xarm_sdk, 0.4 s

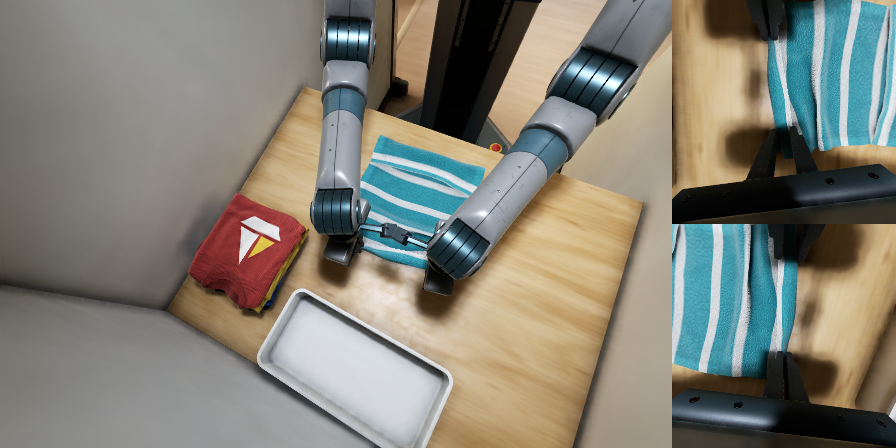R 596 -138 20, -7 5 -100, 100 -6 -7, 4. L 591 35 26, -13 -3 -99, -99 -4 13, 24. Camera 789 -23 812, -27 -21 -94, -31 94 -12
right.set_servo_cartesian([595.8, -138.3, 19.5, -175.7, -2.5, 86.3])
right.set_gripper_position(24)
left.set_servo_cartesian([591.3, 34.5, 26.5, 172.7, -1.6, -87.3])
left.set_gripper_position(159)

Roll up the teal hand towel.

right.set_servo_cartesian([592.8, -139.8, 13.4, -175.4, -2.4, 86.1])
right.set_gripper_position(0)
left.set_servo_cartesian([597.6, 33.7, 30.8, 169.6, -0.8, -87.2])
left.set_gripper_position(209)
